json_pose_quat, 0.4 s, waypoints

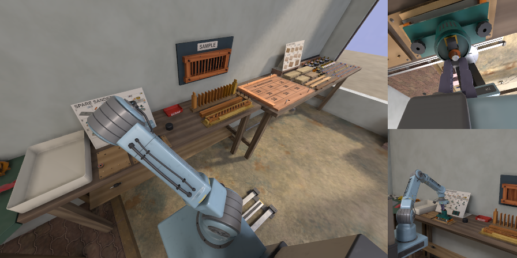R 592 111 120, -2 -13 -99, -2 -99 13, 11. Base. Camera 9 141 682, 61 -38 -70, -53 -85 0
{"arm": {"position": [0.592, 0.111, 0.120], "rotation": [0.065, 0.998, -0.009, -0.007], "gripper": 0.011}, "base": [0.000, 0.000, 0.000]}

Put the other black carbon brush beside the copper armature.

{"arm": {"position": [0.592, 0.107, 0.117], "rotation": [0.001, 1.000, -0.009, -0.009], "gripper": 0.007}}
